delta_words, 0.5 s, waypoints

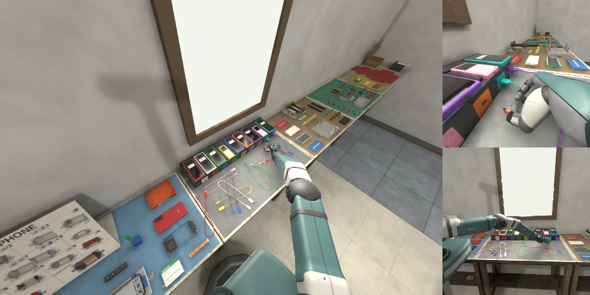R 329 809 677, -40 73 55, 80 -1 60, 3, tips 18 34 106, 18 60 108, 7 43 74. Base. Head 52 50. Camera 825, 0 77 64, 100 0 0

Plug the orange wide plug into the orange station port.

R left 2 down 4 tipaway 0 close 1t500500500i500500500m500500499 B500500500
